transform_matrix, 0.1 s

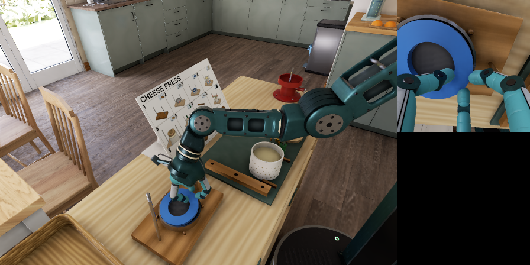R 607 23 76, -7 -7 -99, -73 -68 10, 22, tips 0 -24 152, 15 8 150, -15 9 150. Base. Camera 542 436 626, 7 -79 -61, -100 -7 -3
matrix: 0.679 -0.730 -0.073 0.607 -0.734 -0.676 -0.069 0.023 0.001 0.101 -0.995 0.076; gripper: 0.022; thumb: 0.000 -0.024 0.152; index: 0.015 0.008 0.150; middle: -0.015 0.009 0.150
base: 0.000 0.000 0.000

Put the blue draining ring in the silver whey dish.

matrix: 0.679 -0.731 -0.071 0.606 -0.734 -0.676 -0.068 0.023 0.002 0.098 -0.995 0.068; gripper: 0.007; thumb: 0.000 -0.005 0.142; index: 0.010 -0.005 0.146; middle: -0.011 -0.005 0.146
